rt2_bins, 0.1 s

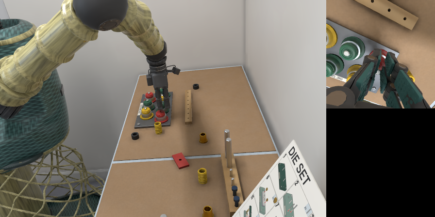R 582 -100 83, 0 0 -100, -10 -99 0, 11. Base. Camera 447 -1187 676, 10 87 -49, 97 -19 -13

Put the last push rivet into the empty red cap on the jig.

0 128 128 126 128 128 128 255 128 128 128
